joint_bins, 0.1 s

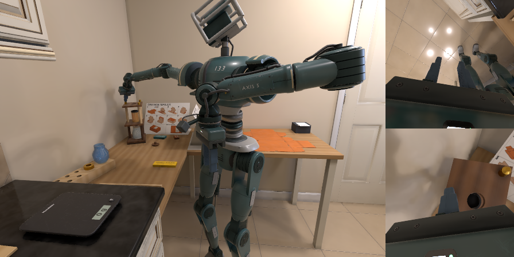R joints 36 103 -56 52 -99 55 54, 211 -893 344, 0 -61 -80, -100 1 -1, 0. L joints 107 66 -114 123 92 -80 36, 370 275 270, -1 0 -100, -35 -94 0, 37. Torso joints 504. Base. Camera 727 672 536, -58 -77 -28, -79 61 -3

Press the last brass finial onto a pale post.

128 127 128 126 128 128 127 0 128 128 128 128 128 128 128 85 128 128 128 128
